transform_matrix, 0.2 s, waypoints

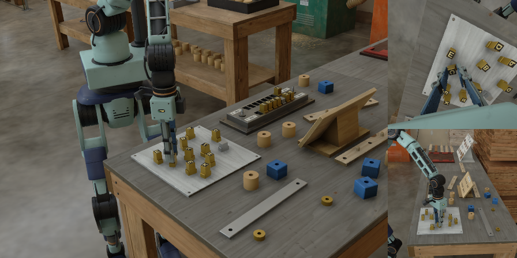R 546 66 41, 0 0 -100, -87 49 -1, 27. Base. Camera 1637 -174 704, -85 24 -47, 31 95 -7
matrix: -0.494 -0.870 0.004 0.546 -0.870 0.494 -0.004 0.066 0.002 -0.006 -1.000 0.041; gripper: 0.027
base: 0.000 0.000 0.000

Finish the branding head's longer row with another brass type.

matrix: -0.492 -0.871 0.002 0.546 -0.871 0.492 -0.002 0.066 0.001 -0.002 -1.000 0.042; gripper: 0.013
